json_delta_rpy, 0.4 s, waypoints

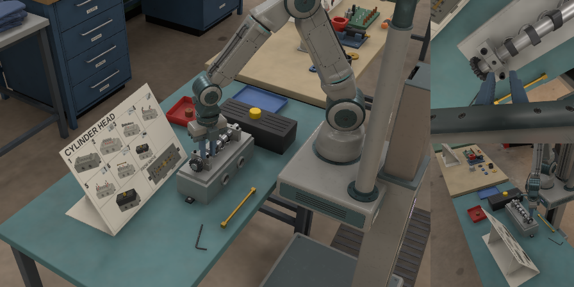R 386 285 162, 0 0 -100, -49 -87 0, 22. Camera -289 1296 1144, 43 -66 -61, -84 -54 0

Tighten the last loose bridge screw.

{"arm": {"position": {"x": 0.3, "y": 0.3, "z": -1.9}, "rotation": {"roll": -0.1, "pitch": 0.2, "yaw": 54.0}}}
